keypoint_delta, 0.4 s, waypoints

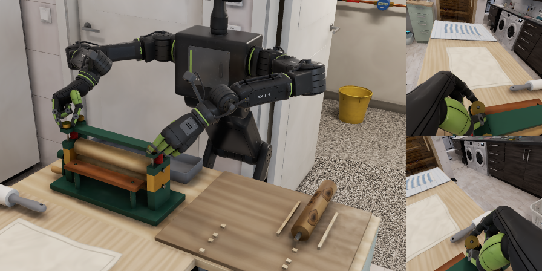R -376 576 1292, 17 70 -69, -97 1 -24, 7, tips 12 33 123, 16 66 127, 6 45 63, -10 42 56, -22 41 51. L -113 577 1147, -64 71 28, 42 1 91, 9, tips 18 -30 124, 15 -63 125, 6 -45 63, -10 -42 56, -22 -42 51. Base. Camera 1648, 1 42 91, 100 -3 0

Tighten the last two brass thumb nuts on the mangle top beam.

R514501503464499489477499499t511536482i509454474m500500500r500500500l500500500 L493500487513498516515498536t502461480i509538479m500500500r500499500l501501501 B500500500
